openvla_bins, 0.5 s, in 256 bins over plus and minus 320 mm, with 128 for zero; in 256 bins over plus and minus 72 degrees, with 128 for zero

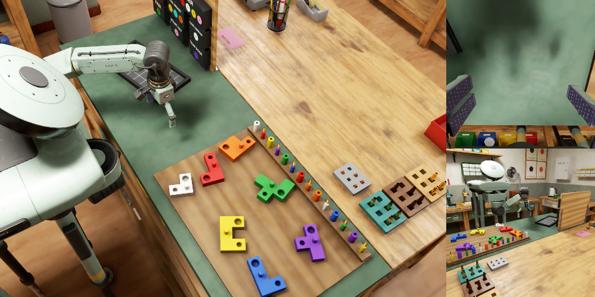R -199 -117 1427, -4 59 81, 54 69 -48, 120. Base. Camera 2079, 4 -59 -81

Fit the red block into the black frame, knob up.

145 137 115 129 114 109 181 128 128 128
